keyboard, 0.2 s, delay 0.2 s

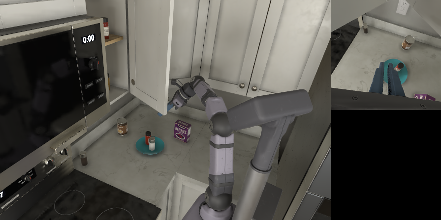R 10 663 1073, -61 77 20, 27 -4 96, 10. Camera 996, 3 51 86, 100 -5 0

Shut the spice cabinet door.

> d7 r43 s20 i2 q6 j1 x10
